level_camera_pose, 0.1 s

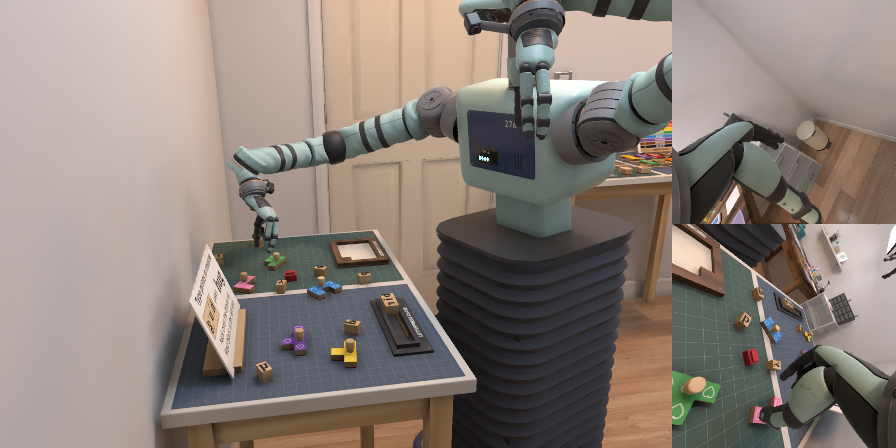R -184 415 1133, -18 97 -17, 64 -1 -77, 26, tips 13 12 104, 13 66 106, 6 36 62. L 231 89 647, 0 100 -1, 18 1 98, 81, tips 13 10 103, 18 -89 104, 3 -90 105. Base. Camera 497, -1 31 95, 100 4 0
R454604533482597483564499423026t500500500i500500500m500500500 L558522412500600499518501598081t500500500i500500500m500500500 B500500500

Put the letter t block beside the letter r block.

R443604541476596485551499414026
